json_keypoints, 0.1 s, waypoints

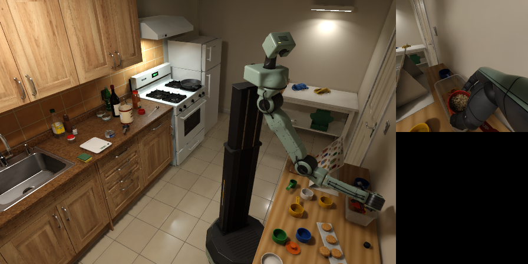R 526 397 1035, -59 14 -80, 21 98 1, 40, tips 20 14 149, 20 93 150, 8 54 76, -14 51 68. Base. Camera 1057 -873 2085, -78 35 -52, 40 92 1
{"arm": {"points": [596.2, 380.0, 1130.8, 519.4, 367.3, 1034.6, 532.2, 426.0, 1035.4], "thumb": [19.8, 14.4, 148.7], "index": [19.6, 93.5, 149.9], "middle": [7.9, 53.8, 76.0], "ring": [-13.6, 51.4, 67.5]}, "base": [0.0, 0.0, 0.000]}

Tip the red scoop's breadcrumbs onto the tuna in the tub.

{"arm": {"points": [596.6, 380.1, 1131.3, 521.4, 375.1, 1035.2, 531.1, 418.9, 1035.8], "thumb": [21.5, 35.3, 146.2], "index": [21.6, 72.9, 147.0], "middle": [7.9, 53.6, 76.3], "ring": [-13.5, 50.6, 68.1]}, "base": [0.1, 0.0, 0.000]}
